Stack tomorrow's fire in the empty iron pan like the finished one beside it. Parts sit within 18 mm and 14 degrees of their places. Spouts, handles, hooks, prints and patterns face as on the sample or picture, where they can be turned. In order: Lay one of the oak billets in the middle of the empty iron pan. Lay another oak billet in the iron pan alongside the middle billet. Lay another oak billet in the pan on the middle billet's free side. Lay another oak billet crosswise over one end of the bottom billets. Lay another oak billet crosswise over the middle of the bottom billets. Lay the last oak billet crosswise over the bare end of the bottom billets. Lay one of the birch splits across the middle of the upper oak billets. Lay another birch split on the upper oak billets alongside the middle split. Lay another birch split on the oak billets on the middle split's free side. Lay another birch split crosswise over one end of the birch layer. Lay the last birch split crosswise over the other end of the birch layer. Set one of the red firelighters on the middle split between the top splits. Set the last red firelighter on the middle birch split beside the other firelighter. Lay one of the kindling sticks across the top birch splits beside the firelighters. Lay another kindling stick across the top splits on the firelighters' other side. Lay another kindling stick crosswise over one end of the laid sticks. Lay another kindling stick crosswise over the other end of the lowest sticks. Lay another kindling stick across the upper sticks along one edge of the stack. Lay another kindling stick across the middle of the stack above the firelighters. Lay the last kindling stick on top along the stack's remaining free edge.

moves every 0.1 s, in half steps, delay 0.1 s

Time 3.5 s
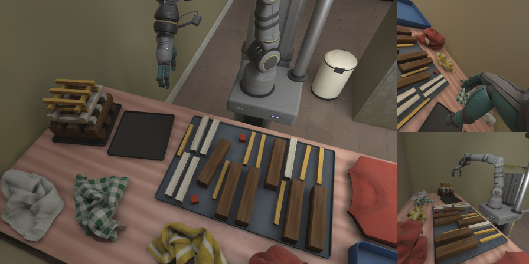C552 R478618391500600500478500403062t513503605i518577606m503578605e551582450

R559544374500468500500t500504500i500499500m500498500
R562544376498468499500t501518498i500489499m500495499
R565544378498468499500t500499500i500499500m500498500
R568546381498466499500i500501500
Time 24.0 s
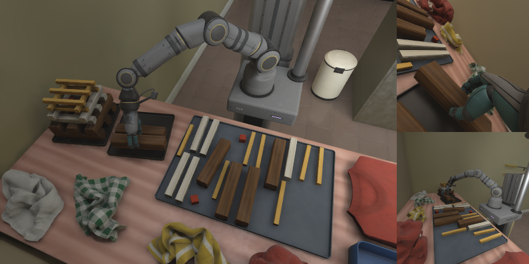C552 R441677381501600500489500401037t513515604i517564605m503564605e509609439

R489526504
hold
hold
hold
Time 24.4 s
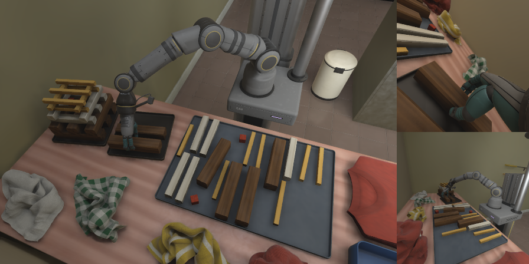C552 R437683382500600500485500401037t513515604i517564605m503564605e506613439

hold
hold
hold
R504498498
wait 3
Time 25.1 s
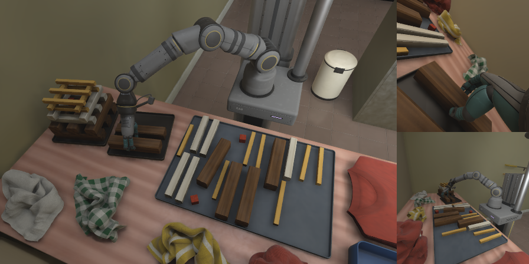C552 R437683382500600500486500401037t513515604i517564605m503564605e507613439

hold
R500506500500498500500
R500514500500496500500
R500522500
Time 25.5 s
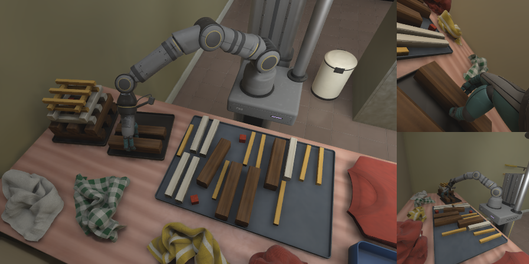C552 R437683382500600500486500401037t513515604i517564605m503564605e507613439

R500522500t500517497i500489498m501494499
Rt500506500i500496500m500498500
Rt500499500i500501500m500501500
hold
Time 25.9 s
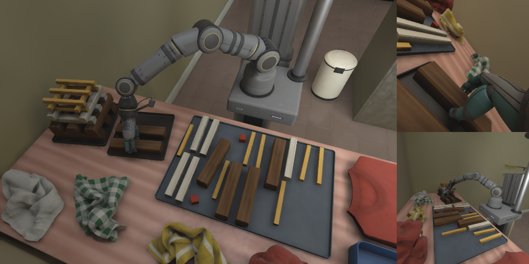C552 R437687382500600500487500401039t513513605i517565606m503565605e505615439

Rt500499500i500502500m500502500
Rt500498500i500502500m500502500
Rt500494500i500506500m500506500
Rt500494500i500506500m500506500
Rt500496500i500504500m500504500
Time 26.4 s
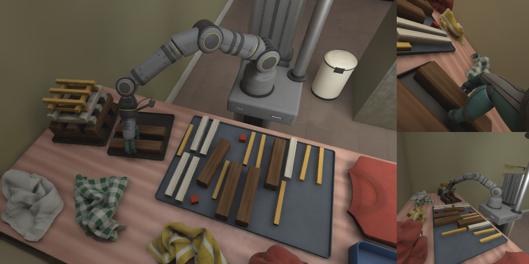C552 R437687382500600500487500401048t513509605i517569605m503569605e505615439

R500498500
R500488500
R501472498
R512446497500496500500
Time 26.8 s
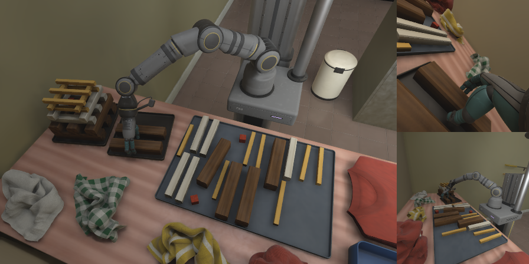C552 R437686382500600500487500401052t513507605i518572605m503572605e506615439

R529422495500490500500t500501500i500499500m501499500
R562418487500480500500t500504500i500498500
R597432481500470500500t500501500i500499500
R624456476500462500500
